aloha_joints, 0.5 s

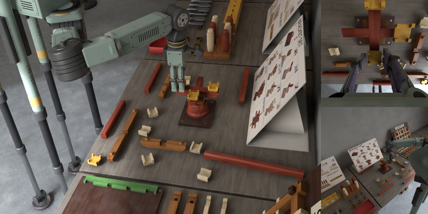R joints 51 103 -82 122 -75 90 55, 618 84 132, 1 0 -100, 29 -96 0, 44. Torso joints 587. Base. Camera 1242 -910 939, -46 64 -61, 84 53 -8
[0.884, 1.797, -1.433, 2.132, -1.312, 1.563, 0.969, 0.37, 0.587, 0.000, 0.000, 0.000]

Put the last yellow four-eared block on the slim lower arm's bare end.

[0.903, 1.824, -1.380, 2.119, -1.261, 1.594, 0.951, 0.37, 0.587, 0.000, 0.000, 0.000]
